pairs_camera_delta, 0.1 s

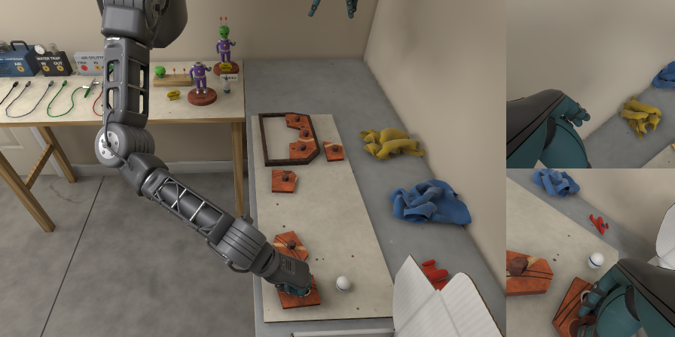R 83 274 751, -1 71 70, 100 5 -4, 11, tips 15 30 124, 24 54 126, 6 59 125, -10 40 66. L 232 -462 958, 0 71 71, -100 -5 4, 96, tips 15 12 123, 21 -106 124, 4 -106 125, -13 -107 122. Base. Camera 762, 0 -71 -71

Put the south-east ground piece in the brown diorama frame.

R: position x=+0 y=+0 z=+0 grip=-11 thumb thumb_x=+2 thumb_y=+11 thumb_z=-3 index index_x=-1 index_y=-3 index_z=-2 middle middle_x=-1 middle_y=-5 middle_z=-2 ring ring_x=+0 ring_y=+0 ring_z=-2 | L: position x=+0 y=+0 z=+0 | base forward=+0 left=+0 turn_left=+0.0
